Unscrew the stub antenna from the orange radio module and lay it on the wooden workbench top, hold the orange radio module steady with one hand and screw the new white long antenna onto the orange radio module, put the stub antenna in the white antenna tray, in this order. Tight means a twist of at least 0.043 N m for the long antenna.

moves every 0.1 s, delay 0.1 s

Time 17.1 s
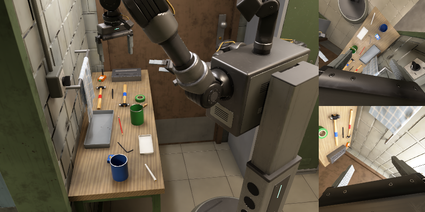C534 R497670591410515542460433437110e594658620 L462616508500600500418500443110e493551453

R512524493496498496500e506500504
R509517495497499497500e503500502
R504509497498499499500e503500502
Re502501501
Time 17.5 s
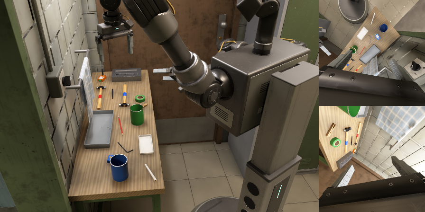C534 R501678589410521539458432439110e595657621 L462616508500600500418500443110e493551453

R501500500
R501500500
hold
hold
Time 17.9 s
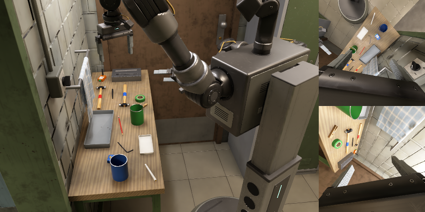C534 R501679588410521538459432440110e596658621 L462616508500600500418500443110e493551453

hold
B500500498
B503500488
B507500470
L500500503 B510500453
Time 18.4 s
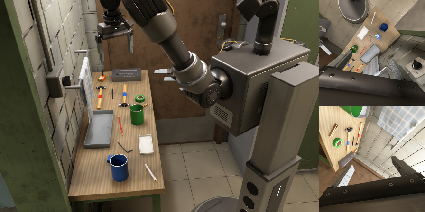C534 R504679592411521541456432441110e600658622 L461615514500600500416500446110e491551458

R501501505 B513499441
L501500505 B514499435
L502499502 B514499435
B513499443
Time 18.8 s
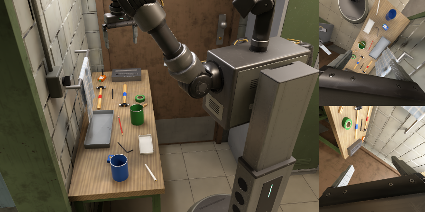C534 R519679613419521555448432449110e615658626 L464616542500600500408500460110e485551478

B511500454
B506500471
R499500498 L499500497 B504500488
R498499497 L499500495 B508500499
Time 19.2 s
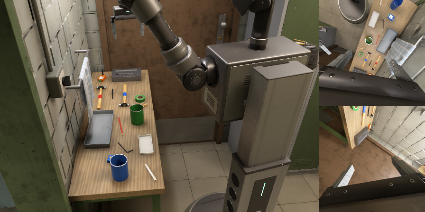C534 R531680625426521564442432456110e631658627 L469616562500600499404500471110e482551499

B519500502
B531500501
B542500500
B551500500
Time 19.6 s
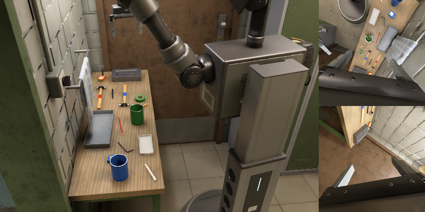C534 R528678632426521564442432455110e628658633 L466615568500600500404500471110e479551505

R500502503 B558500500
B564500500
B566500500
B568500500
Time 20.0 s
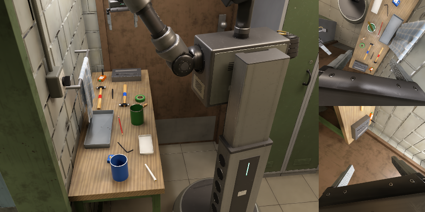C534 R521679657426521564442432455110e622658656 L459615593500600500404500471110e473551528

B565500500
B561500500
B555500500
B547500500
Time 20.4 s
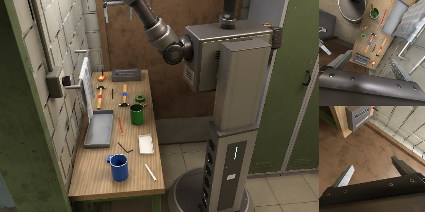C534 R512680687426521564442432456110e612658688 L450616623500600499404500471110e463551560

B538500500
B527500500
B515500500
B504500502
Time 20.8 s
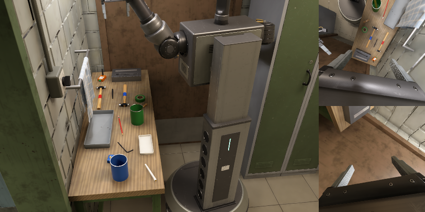C534 R508680699426521564442432456110e609658700 L446616635500600499404500471110e460551571

B500500509
B500500519
B500500529
R498501501 B500500538
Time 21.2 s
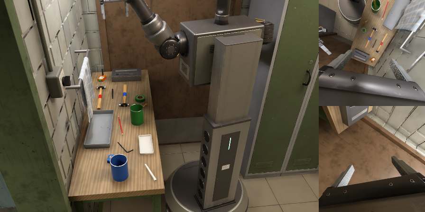C534 R503679694423521560445432453110e603658701 L444615627500600500406500467110e460551566

L498501500 B501500547
R499499498 B502500555
B502500562
B502500569
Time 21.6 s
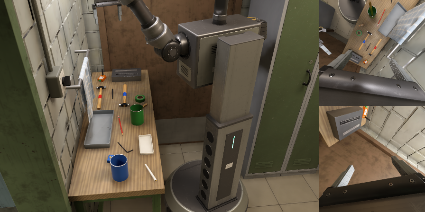C534 R488679684416521549451432446110e589658703 L438616610500600500411500454110e462551553

B502500573
B502500577
L500499499 B502500581
R500499499 B502500583
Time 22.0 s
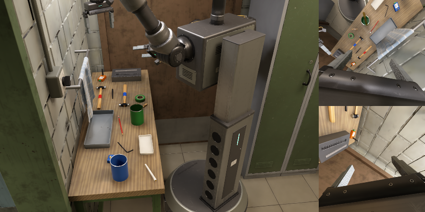C534 R466679662407521530464432436110e561658704 L434616579500600500423500436110e469551530

B502500585
R500500499 B502500583
L501500500 B502500581
B502500578
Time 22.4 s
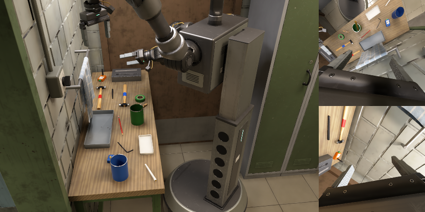C534 R447679629402521503483432429110e523658693 L439616540500600500443500418110e488551500

B502500574
B502500569
B501500562
R501500501 L500500501 B501500554
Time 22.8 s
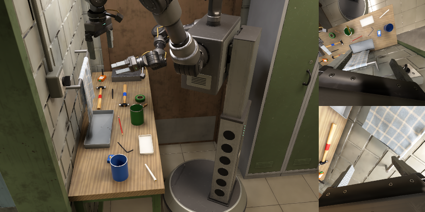C534 R439679602404521483498432427110e501658680 L449616513500600500461500408110e506551484

B501500547
R501499502 L500499502 B501500538
B501500529
L500500502 B501500520
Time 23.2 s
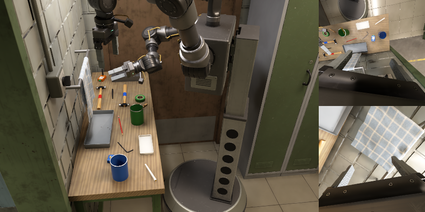C534 R437679587406521473506432427110e491658673 L457615500500600500472500404110e515551478

R500500502 B501500510
L499500502
hold
hold
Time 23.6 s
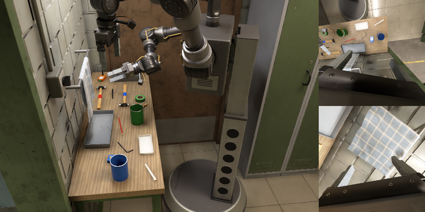C534 R437679584407521470508432427110e487658670 L458616497500600500474500403110e518551476

R500500500
hold
hold
hold
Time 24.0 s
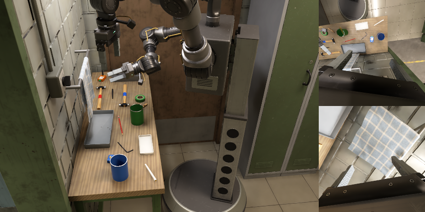C534 R436679584407521470508432427110e487658670 L458616497500600500474500403110e518551476

hold
L501500499
L502501496501501500500
L503503490501503500500
L505505483502505501500
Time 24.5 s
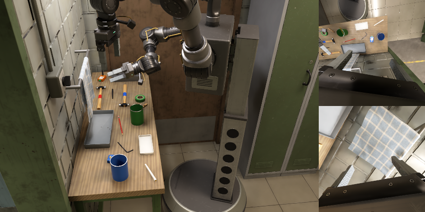C534 R436679584407521470508432427110e487658670 L458616497500600500474500404110e518552475

L508508476503507501500
L511512471505509501500e516512475
L513516468506512501500e518516472
L515522466507515501500e520521468
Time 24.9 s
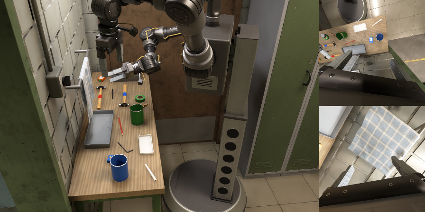C534 R436679584407521470508432427110e487658670 L462620487499600506463505407110e525557465

L517528466508517502500e520527465
L519535468509520502500e520532462
L520542473510523503500e518538461
L520548479511527504500
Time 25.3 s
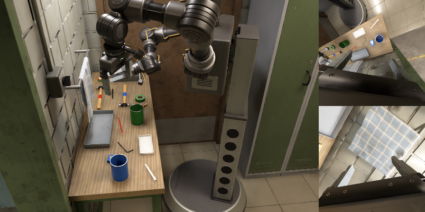C534 R436679584407521470508432427110e487658670 L468630475500599517444513418110e531566454

L519554488513531505500
L518559497514534506500
L516561508515538507500e499557469
L514562519516541509500e492561473
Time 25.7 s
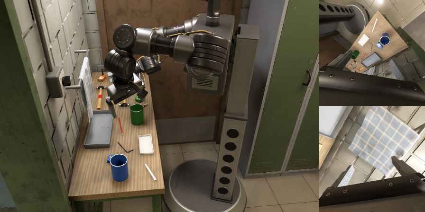C534 R437679584407521470508432427110e487658670 L475651469503594534416521451110e536585439

L512560530517544512500e485561479
L510556540517547514500e479559484
L510550547518549516500e471558490
L510545552518551518500e465554495
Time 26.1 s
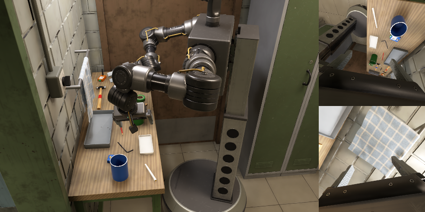C534 R437679584407521470508432427110e487658670 L481677482517584551402507520110e528615429

L510538554518551519500e459545503
L511532554519552520500e454538508
L512526552519552520500e453533512
L513520546517550520500e454524516
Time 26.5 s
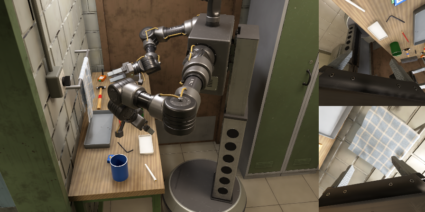C534 R437679584407521470508432427110e487658670 L484691501532577554434477572110e515628430

L515516541516549520500e453516519
L514511533515547518500e455505522
L515510527514546516500e457498525
L513508520513543515500e460494523
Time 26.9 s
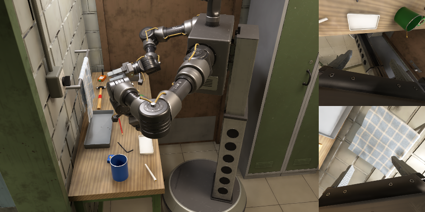C534 R436679584407521470508432427110e487658670 L490698517546576545501449586110e496635438

L512506514511540513500e465491524
L510504508509536511500e470489523
L508503504507532509500e473487521
L506502501506528508500e479485519
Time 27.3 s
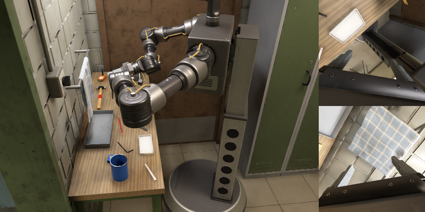C534 R436679584407521470508432427110e487657670 L494700524553580528554442561110e482632448

L504502499505523506500e484486516
L503501498504519505500e488488513
L503501497502514503500
L502500498501510502500
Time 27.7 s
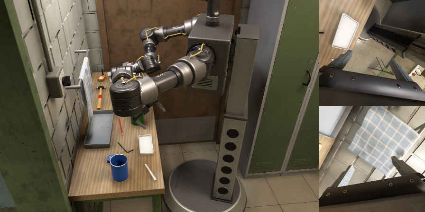C534 R436679584407521470508432427110e487658670 L496701523553583515577445532110e474626455

Le496495504
hold
L500500500500500500500
hold
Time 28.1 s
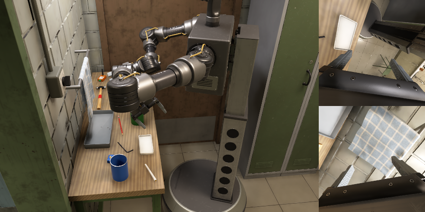C534 R436679584407521470508432427110e487658670 L497701523553584512580446526110e473625456

hold
R498502506501501499481
R496505513502501499500
R493511526505502497500
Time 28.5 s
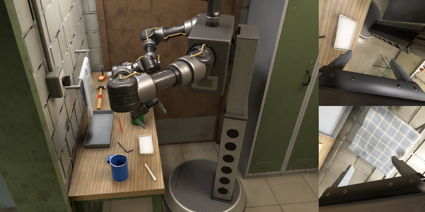C534 R436680585407522471507432427109e487658671 L497702523553584512580446526110e473625456

R491515536507503496500
R487520549509504495500e530526546
R485523556510504494500e536529546
R484526561511504493500e538529542
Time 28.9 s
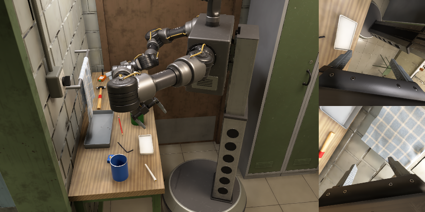C534 R432686600407530478500440420091e495666684 L497701523553584512580446526110e473625456

R484526561512504492500e535525533
R484526561512504492500e529517526
R484526561512504492500e522507522
R484527561512504491500e516501519
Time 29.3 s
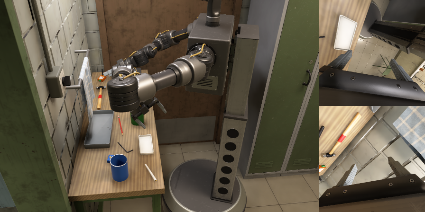C534 R424698627410543491488456411091e511675701 L497701523553584512580446526110e473625456

R484526561512504491500e512497516
R484526560511504491500e509494514
R484525560511503491500e506491512
R484525561511503490500e504490511
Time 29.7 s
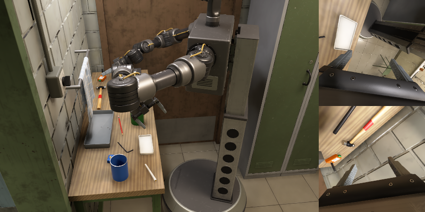C534 R418708652416554503479472406091e515673707 L497701523553584512580446526110e473625456

R485524560511503490500e501490508
R485525560511503490500e499490506
R485524558510503491500e496490503
R487521552509502492500e495491501
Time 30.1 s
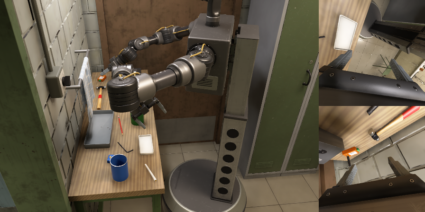C534 R412717673423563513474487404091e515670709 L497701523553584512580446526110e473625456

R490517544508502493500
R493512531506501494500
R495508519503501496500
R497504509
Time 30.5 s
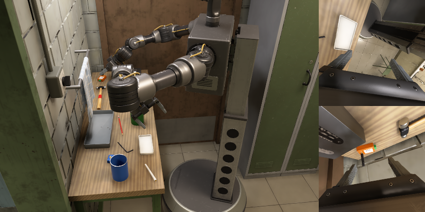C534 R408724689430568521471499404091e513667709 L497701523553584512580446526110e473625456

R499501504
hold
hold
hold
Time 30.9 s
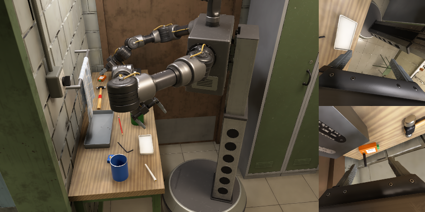C534 R408724690430568521471500404091e513667709 L497701523553584512580446526110e473625456

hold
hold
R500500499
hold
R500500499
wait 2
R498504500501500500494
R496508501
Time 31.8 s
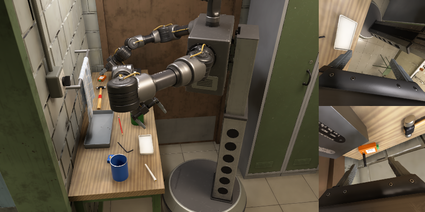C534 R408724690430568521471500404091e512667708 L497701523553584512580446526110e473625456

R493515502
R490520504
R489524504500501500500
R489524504
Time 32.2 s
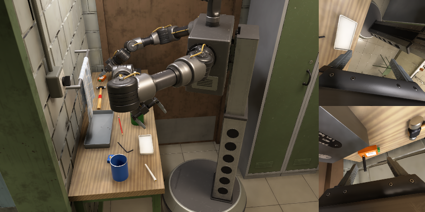C534 R404730691430568522471501404085e510670704 L497701523553584512580446526110e473625456

R491520503
R493515502
R496510501e496501493
R498506501
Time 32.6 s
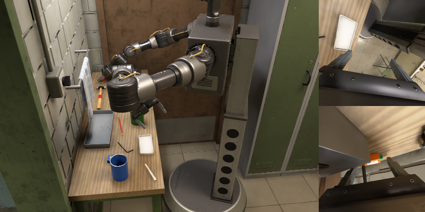C534 R401737692430568522470501405085e508672700 L497701523553584512580446526110e473625456

R499502501
hold
hold
R500500500499500500460
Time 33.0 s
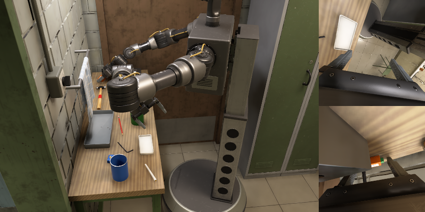C534 R401739693430568522470501405085e507672699 L497701523553584512580446526110e473625456

R500500500499500500460
R500500500500500500460
R501500500500500500460
R500500500500500500490
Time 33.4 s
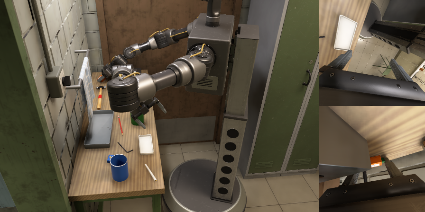C534 R401739693430568522470500405069e507672699 L497701523553584512580446526110e473625456

R500500500500500500490
R500500500500500500490
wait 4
R500496500 L500499500500500500460
R500492499 L500499500500500500460
R500485498 L500500500500500500460
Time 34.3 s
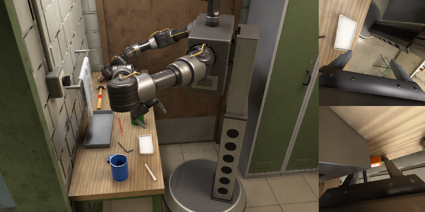C534 R401739692430568522470500405069e507672699 L497701523553584512580446526106e473625456

R502480496 L500500501500501500460
R506475491500499500500 L499498505501502501460
R511475485500498500500 L497496512501503503460
R517478478500497500500e507493513 L493492524502505505463
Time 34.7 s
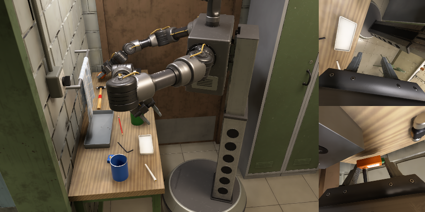C534 R402730690430568521470500404069e508670702 L496701524553584512580446525048e472624457

R524482472500495499500e508494513 L489488536503508506500
R529486467500494499500 L484484548505511508500
R533491464500493499500 L482482556505513510500
R535495460500491499500 L481481560505514510500
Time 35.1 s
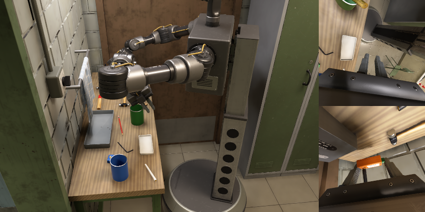C534 R412723678429569517477500403069e512668707 L491696539546588510587453512018e463620469

R537497459500490499500 L481482561505514510500e476476566
R538499459500490499500e508505505 L481486560504514510500
R539500457499489499500 L480489562504515511500
R539501457499489499500 L481493561504515511500
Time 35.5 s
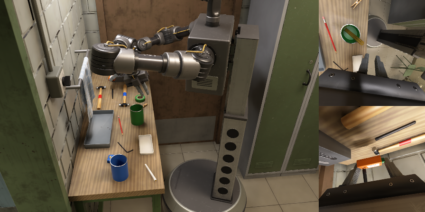C534 R426722662428569508490500401069e516671710 L483690563535593507594466492018e453611495

R539502457500488500500 L480495562503515511500
R540502456500488500500e503509497 L479498563503516511500
R539501457500488500500e501508496 L479500563502516510500
R539501457500489500500e498509493 L479504561502516510500
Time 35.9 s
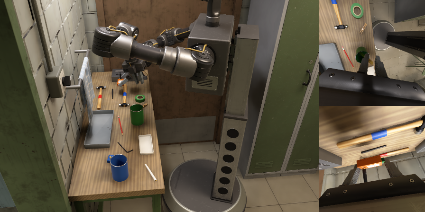C534 R442722646428569496506500400069e519674710 L476688588523597504593480470018e450606522

R538501458500489500500e498511491 L479507561501516511500
R534500462500490501500e498511490 L479510561501516511500
R529501468500491501500e498510490 L480511560500516510500
R521501477499494500500e498507493 L481511553500514509500
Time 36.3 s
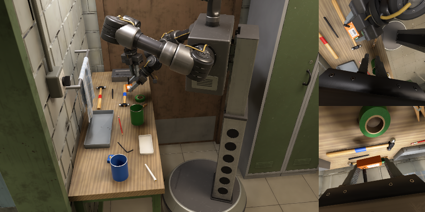C534 R456723630428568486520501402069e518678706 L468691613510599502586492450018e455603550

R514500484499496500500 L483510546500512508500
R507499492500498500500 L487508532500508506500
L492505520500505504500
L495502508500503502500
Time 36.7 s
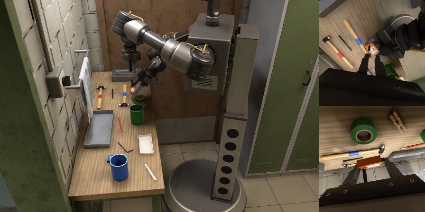C534 R461723625429568482525500403069e517680704 L462694629502600500578499438018e464605570

L497501502
hold
R500500500
hold
hold
